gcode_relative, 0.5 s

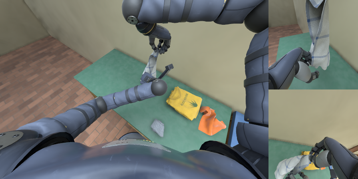R 531 -89 1253, 7 -13 -99, 46 -87 15, 0, tips 16 42 123, 21 57 125, 4 56 124, -12 52 122, -28 54 109. L 498 -91 1055, 44 -37 -82, -64 -77 0, 28, tips 15 -26 124, 21 -68 125, 4 -69 125, -13 -69 122, -28 -71 109. Base. Head 3 58. Camera 119 3 1529, 53 3 -85, 5 -100 0

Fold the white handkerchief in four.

T2 G91 G1 X0.0 Y0.0 Z0.0 A0.0 B0.0 C0.0 S27.6
